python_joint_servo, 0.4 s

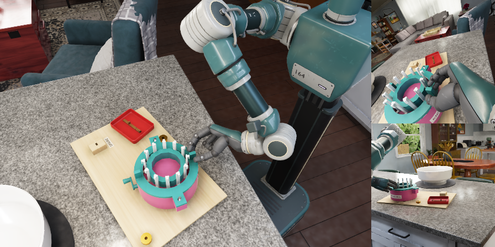R joints 110 -1 -126 109 -102 112 50, 500 -41 111, 82 -23 -53, -26 -97 2, 17, tips 15 31 124, 24 63 125, 6 63 125, -10 41 62, -21 39 57. Torso joints 718. Base. Camera 785 282 721, -41 -52 -75, -78 62 -1
arm.servo_j([1.918, -0.022, -2.200, 1.911, -1.785, 1.962, 0.874])
arm.gripper.move(0.017)
arm.move_thumb(0.015, 0.031, 0.124)
arm.move_index(0.024, 0.063, 0.125)
arm.move_middle(0.006, 0.063, 0.125)
arm.move_ring(-0.010, 0.041, 0.062)
arm.move_little(-0.021, 0.039, 0.057)
torso.move(0.718)
base.move(0.000, 0.000, 0.000)

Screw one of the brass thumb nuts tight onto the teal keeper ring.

arm.servo_j([1.986, -0.012, -2.139, 1.997, -1.738, 1.963, 0.854])
arm.gripper.move(0.018)
arm.move_middle(0.007, 0.063, 0.125)
arm.move_ring(-0.010, 0.041, 0.066)
arm.move_little(-0.021, 0.039, 0.059)
torso.move(0.717)
